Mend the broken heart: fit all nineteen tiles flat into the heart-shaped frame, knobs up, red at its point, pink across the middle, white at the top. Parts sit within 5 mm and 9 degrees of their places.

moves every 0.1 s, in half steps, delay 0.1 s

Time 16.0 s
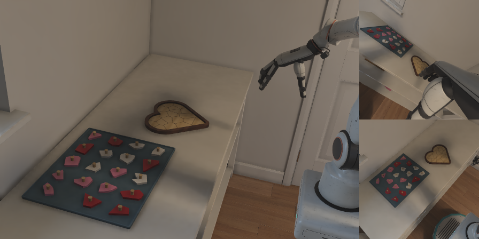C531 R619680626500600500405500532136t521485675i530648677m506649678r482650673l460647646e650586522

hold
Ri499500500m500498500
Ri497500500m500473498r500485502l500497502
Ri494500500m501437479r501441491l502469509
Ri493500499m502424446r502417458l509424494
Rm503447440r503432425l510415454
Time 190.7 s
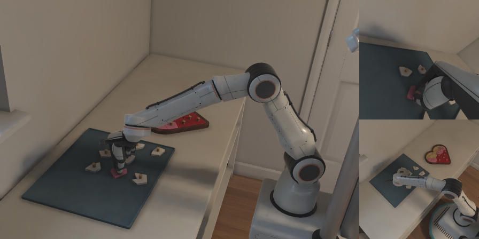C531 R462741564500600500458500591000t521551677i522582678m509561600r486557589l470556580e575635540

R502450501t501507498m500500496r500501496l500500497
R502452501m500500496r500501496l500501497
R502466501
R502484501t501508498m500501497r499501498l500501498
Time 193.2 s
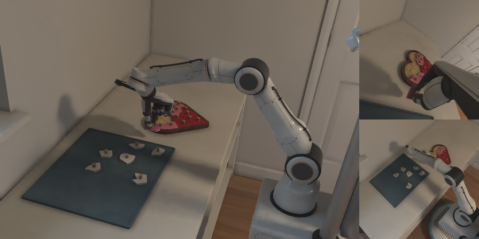C531 R491730633499600502554499584000t521551677i522581679m510563592r486559582l469558574e571641564

R539498588502538501500
R539498588501538498500
R538502587501536498500
R537504581502534501500
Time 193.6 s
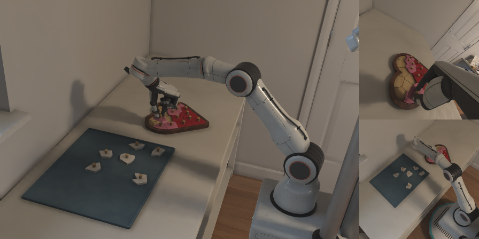C531 R499730653499600502576499565000t521551677i522581679m510563592r486559582l469558574e567650575

R533514568502528501500
R524526550502520501500
R513530526501512498500
R505524507
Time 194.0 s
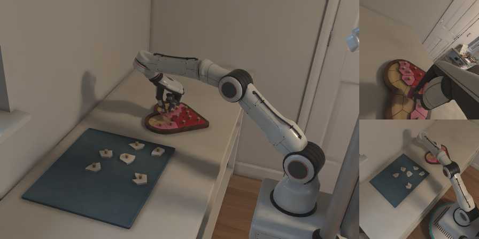C531 R505732667499600502587500549000t521551677i522581679m510563592r486559582l469558574e563661586

R501514498
Rt502508498i501493498m500500499r500501499
hold
hold
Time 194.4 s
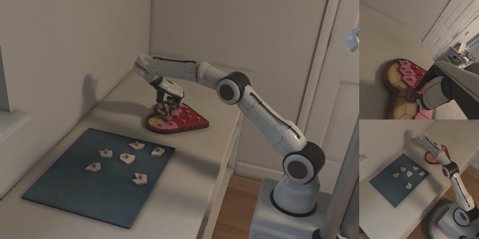C531 R506737669500600502589499546000t521551677i522581679m510563592r486560582l469558574e562663587

hold
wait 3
R500498497
hold
hold
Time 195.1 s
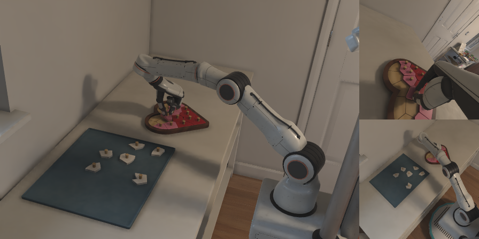C531 R506737669500600503589499546000t522551677i522582679m510563592r486560581l469558574e562663587

hold
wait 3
R506498499502494501500
R506500499502490501500
R506502499502492501500
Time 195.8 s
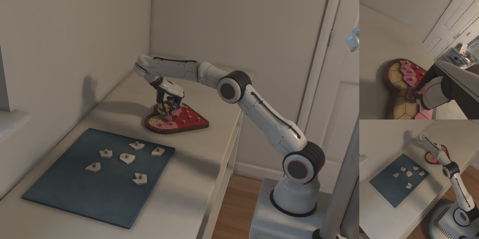C531 R506737669500600503588499548000t522551677i522582679m510563592r486560581l469558574e563662586

R503506500
R501508498
R501510498
R503508500
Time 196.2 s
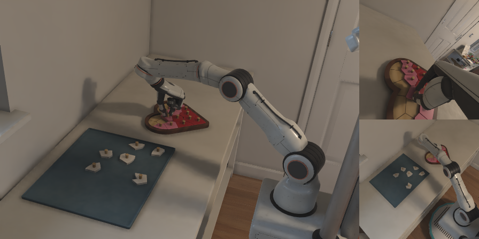C531 R506739669499600503586499551000t522551677i522582679m510563592r486560581l469558574e564660585

R504502498
R507500498
R507500498
hold
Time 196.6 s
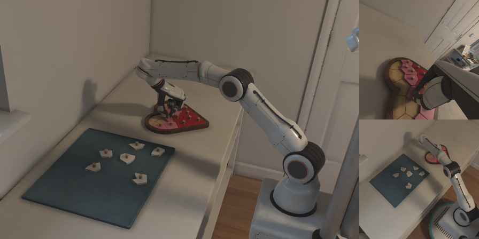C531 R507740669499600503586499551000t522551677i522582679m510563592r486560581l469558574e564659585

R503500500
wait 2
R500498500t501506498i501495498
R500496500t500502500i500498500
Rt500499500i500501500
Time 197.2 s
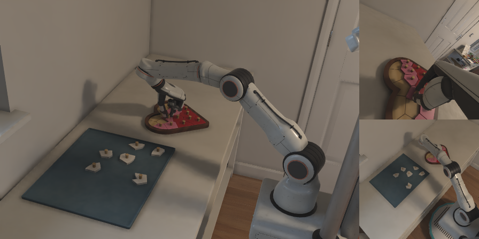C531 R507740669499600504586499551000t522551677i522581679m510563592r486560581l469558574e565659585

R501494498t500499500i500501500
R501482498t500498500i500502500
R498466496t500498500i499502500
R488448483498494499500t500497500i499504500
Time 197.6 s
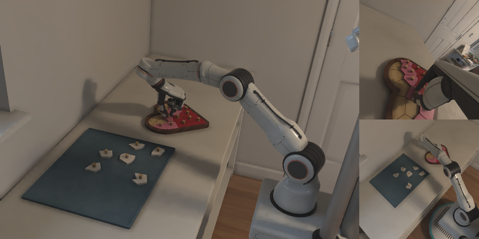C531 R507739669499600504586499551003t521549677i523583679m510563592r486560581l469558574e565659585

R475438467498488499500t500498500m500500503r500499502l500499502
R457454442498480499500i500501499l500499505
R441478424498472499500t500500499m499499510r500498509l500499504
R434494416500468500500m499500506
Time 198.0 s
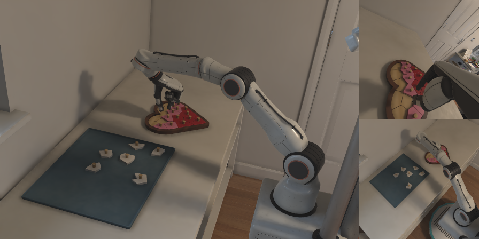C531 R502728662499600502581499558006t521547677i522587679m510563594r486559583l469557576e565655581

R434498416500468500500m499501505r500500505l500500502
R437498416500470500500m500500503r500500503l500500502
R434498416499468502500m500500503r500500503l501500502
R436498417497468500500m500500503l501500502
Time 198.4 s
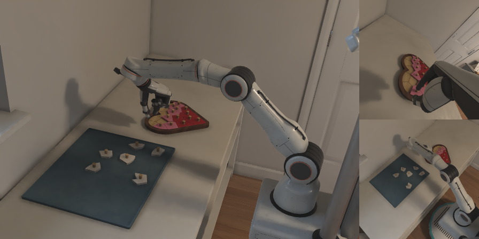C531 R487727643500600502565498576006t521547676i522586678m509563601r486558591l469557580e563651570

R436498417497468500500m500500503r500499502l500500502
R436498417499470502500l500500502
R436498417499470502500l500499502
R436498417499468502500l501499501
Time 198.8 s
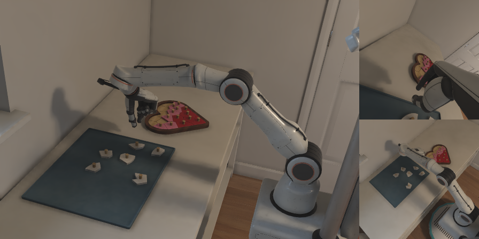C531 R472727625500600501545499589006t521547676i522586678m509562605r486557594l469557582e560651562

R434498416499468502500l501499501
R435498419499468502500l501499501
R438502421496470502500
R445504432497474503500
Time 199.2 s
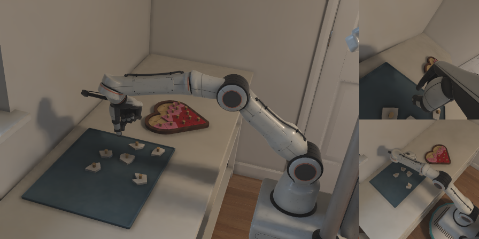C531 R459727608501600501525499597006t521547676i522586678m509562605r486557594l470556584e556653554

R456510443499478502500
R472516465499486502500
R489518486499492504500
R498512499
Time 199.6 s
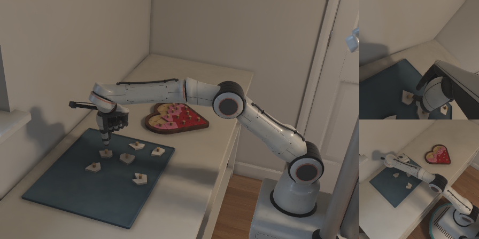C531 R448730593501600500506500600006t521547676i522586678m509562605r486557594l470555585e553656549

R502500501499500502500
hold
hold
hold
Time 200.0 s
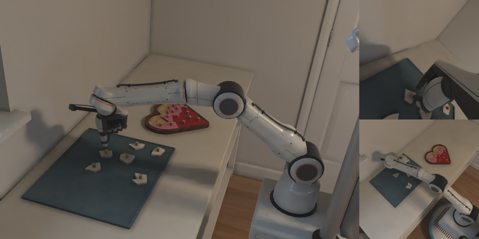C531 R447732593500600500504500600006t521547676i522586678m509562605r486557594l470555585e553656549

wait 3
R503498503
hold
R503498503
hold
